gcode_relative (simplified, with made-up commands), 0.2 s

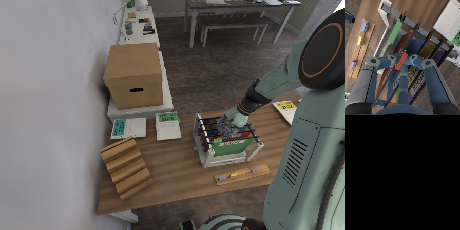R 394 -104 944, -1 31 -95, 100 0 -1, 4, tips 0 -14 145, 5 6 142, -5 6 142. Base. Camera 47 198 1538, 63 -10 -77, -16 -99 0

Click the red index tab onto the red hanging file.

G91 G1 X0.1 Y-0.6 Z-7.7 A0.0 B0.0 C0.0 S20.7
